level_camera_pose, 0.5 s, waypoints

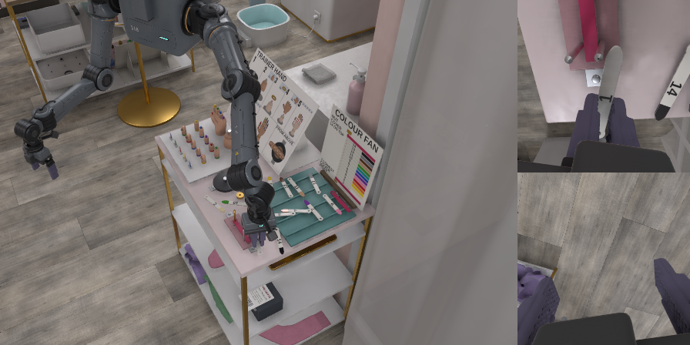R -838 1400 1386, 0 100 0, -86 0 51, 94. L -6 1261 940, -4 100 0, 97 3 24, 13. Base. Camera 2097, 0 71 70, 100 0 0
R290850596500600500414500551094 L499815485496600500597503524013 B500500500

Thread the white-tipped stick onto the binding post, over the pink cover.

R290850597 L495806489496600502557500582000
